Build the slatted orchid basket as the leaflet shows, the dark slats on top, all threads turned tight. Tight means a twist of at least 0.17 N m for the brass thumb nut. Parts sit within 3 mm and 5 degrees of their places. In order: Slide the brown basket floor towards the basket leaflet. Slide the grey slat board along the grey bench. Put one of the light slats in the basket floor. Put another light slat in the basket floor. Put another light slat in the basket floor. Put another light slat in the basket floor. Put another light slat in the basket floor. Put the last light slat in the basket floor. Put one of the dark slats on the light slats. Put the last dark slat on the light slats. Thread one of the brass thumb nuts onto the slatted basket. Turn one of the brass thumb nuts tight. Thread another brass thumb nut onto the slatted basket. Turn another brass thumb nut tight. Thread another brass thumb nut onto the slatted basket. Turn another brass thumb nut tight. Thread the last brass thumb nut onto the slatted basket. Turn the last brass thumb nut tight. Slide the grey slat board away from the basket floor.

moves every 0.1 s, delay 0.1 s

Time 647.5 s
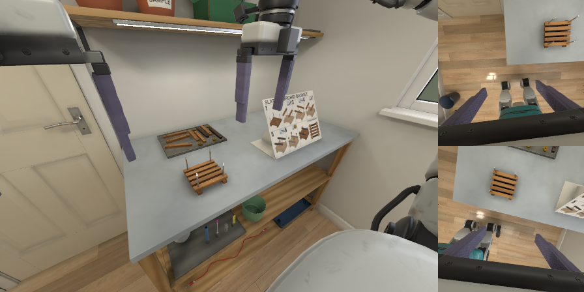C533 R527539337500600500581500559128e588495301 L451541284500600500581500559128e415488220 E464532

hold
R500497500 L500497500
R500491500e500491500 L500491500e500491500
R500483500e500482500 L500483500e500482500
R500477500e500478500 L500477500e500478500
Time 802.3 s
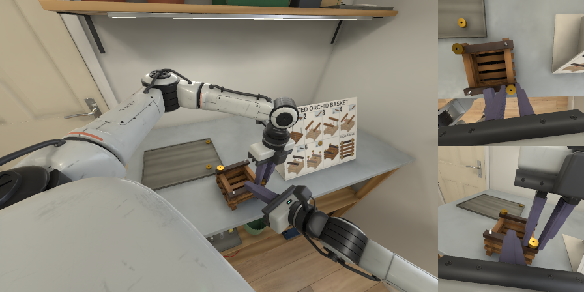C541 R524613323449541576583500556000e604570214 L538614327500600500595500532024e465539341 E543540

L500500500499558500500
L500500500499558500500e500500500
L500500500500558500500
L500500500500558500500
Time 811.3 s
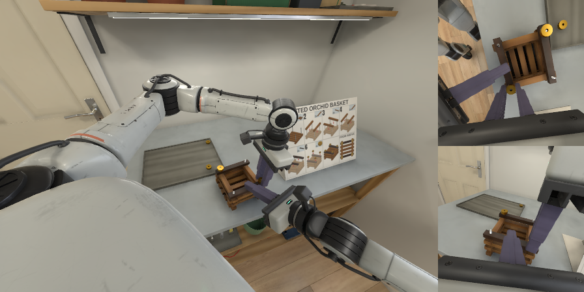C541 R524613323449541576583500556000e604570214 L538615327500600500474500596024e464542341 E543540

L501501501500500500510
hold
hold
hold
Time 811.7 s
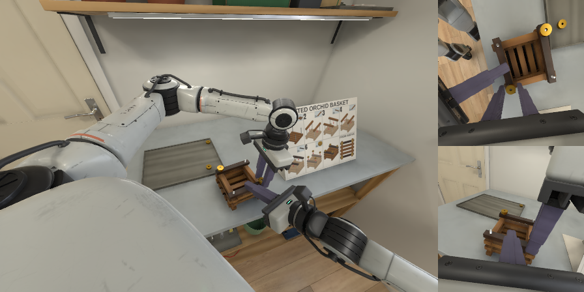C541 R524613323449541576583500556000e604570214 L538615327500600501474500597034e465542341 E543540

L500500500500496500500
L500500500500475500500e500498500
L500500500500454500500
L500500500500444500500e500498500
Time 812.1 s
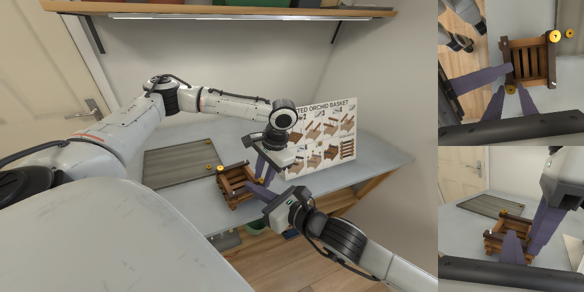C541 R524614323449541576583500556000e604571214 L538615327500600500450500587034e465542341 E543540

L500500500500442500500
L500500500500442500500e499498500
L500501500500442500500
L500500501500442500500e499498500
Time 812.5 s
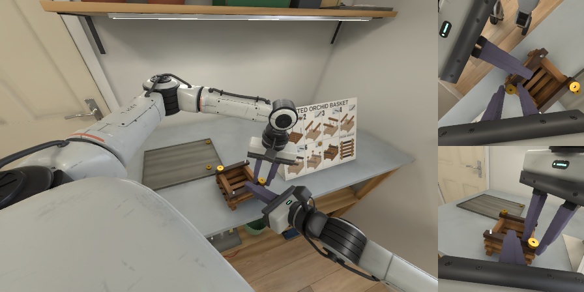C541 R524613323449541576583500556000e604570214 L538615327500600500402500518034e465541341 E543540

L500499501500442500500
L500500500500442500500
L500501500500443500500e500499500
L500500500500443500500
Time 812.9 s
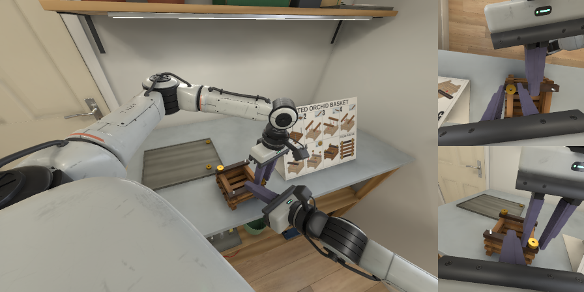C541 R524613323449541576583500556000e604570214 L538615327500600500423500436034e465541341 E543540

L501500500500442500500e500498500
L500501500500442500500
L500500500500442500500e500498500
L500500500500442500500
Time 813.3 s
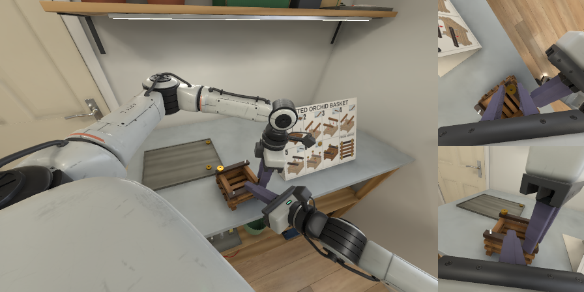C541 R524614323449541576583500556000e604571214 L538615327500600500499500400034e465541341 E543540

L501500501500442500500e502496499
L500501500500442500500
L500500500500442500500
L500499501500442500500
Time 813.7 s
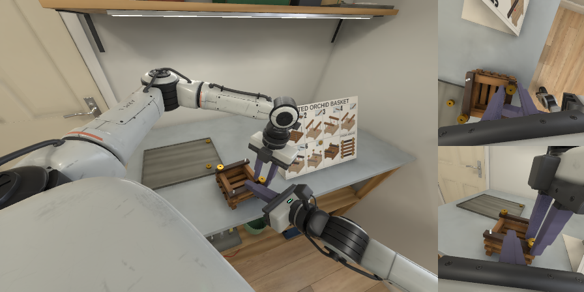C541 R524612323449541576583500556000e604570214 L538614327500600500576500435034e465538341 E543540

L500501501500442500500e501497500
L500501500500442500500
L500501500500443500500
L500501500500443500500e499499500
